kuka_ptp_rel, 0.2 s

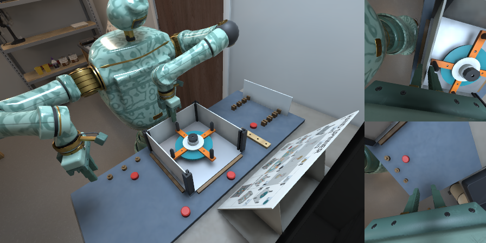R joints 130 76 -108 117 -119 117 -68, 422 -373 999, 0 1 -100, 94 -35 0, 30. L joints 119 9 -103 124 -105 85 -4, 317 -4 929, -1 0 -100, 100 -1 -1, 15. Torso joints 257. Base. Camera 893 -313 1452, -65 40 -65, 62 78 -13

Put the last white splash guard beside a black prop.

L: PTP_REL {A1 0.79, A2 0.37, A3 0.87, A4 0.10, A5 0.99, A6 0.64, A7 -0.62}
